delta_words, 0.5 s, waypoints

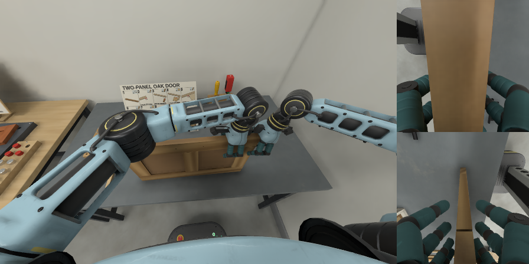R 210 446 284, -27 96 -2, 10 1 -99, 35, tips 18 -26 131, 19 26 131, -19 26 131, -19 -26 131. L 117 443 275, -9 100 -1, -10 0 99, 36, tips 18 26 131, 19 -26 131, -19 -26 131, -19 26 131. Base. Camera 665, 0 78 63, 100 0 0

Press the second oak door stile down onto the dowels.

R right 1 down 18 tipaway 0t500499500i500500500m500501500r500499500 L left 2 down 18 away 1 tipleft 1 open 1t500500500i500500500m500500500r500501500 B500500500
